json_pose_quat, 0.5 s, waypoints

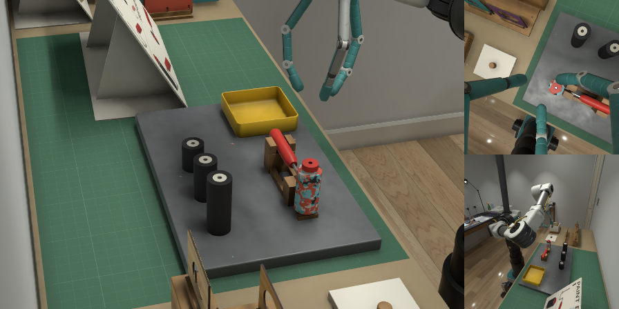R 409 19 276, 21 25 -94, -10 -95 -28, 45, tips 0 -29 200, 25 14 200, -25 14 200. Camera 825 937 831, -25 -79 -56, -96 28 2
{"arm": {"position": [0.409, 0.019, 0.276], "rotation": [0.135, -0.984, 0.066, -0.097], "gripper": 0.045, "thumb": [0.000, -0.029, 0.200], "index": [0.025, 0.014, 0.200], "middle": [-0.025, 0.014, 0.200]}}

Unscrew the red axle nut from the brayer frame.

{"arm": {"position": [0.412, -0.001, 0.202], "rotation": [0.003, -0.973, 0.231, -0.001], "index": [0.025, 0.014, 0.199], "middle": [-0.025, 0.014, 0.199]}}
